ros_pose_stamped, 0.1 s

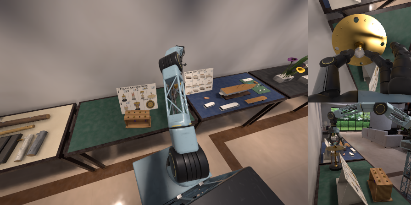R 845 -413 302, -1 1 -100, -94 35 1, 26, tips 0 -27 176, 30 94 176, 0 23 177, -30 96 176. Base. Head -22 48. Camera 13 174 964, 62 -25 -74, -38 -93 0
pose: {position: {x: 0.8451, y: -0.4126, z: 0.3019}, orientation: {x: 0.572, y: -0.820, z: -0.005, w: 0.001}}
gripper: {position: 0.0260}
thumb: {thumb_x: 0.0000, thumb_y: -0.0266, thumb_z: 0.1755}
index: {index_x: 0.0303, index_y: 0.0943, index_z: 0.1762}
middle: {middle_x: 0.0000, middle_y: 0.0227, middle_z: 0.1774}
ring: {ring_x: -0.0303, ring_y: 0.0957, ring_z: 0.1763}
base: {forward: 0.0000, left: 0.0000, turn_left: 0.000}
head: {pan: -0.385, tilt: 0.837}

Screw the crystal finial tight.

pose: {position: {x: 0.8445, y: -0.4146, z: 0.3006}, orientation: {x: 0.648, y: -0.762, z: -0.005, w: 0.001}}
thumb: {thumb_x: 0.0000, thumb_y: -0.0270, thumb_z: 0.1754}
index: {index_x: 0.0303, index_y: 0.0941, index_z: 0.1762}
middle: {middle_x: 0.0000, middle_y: 0.0233, middle_z: 0.1772}
ring: {ring_x: -0.0303, ring_y: 0.0956, ring_z: 0.1764}
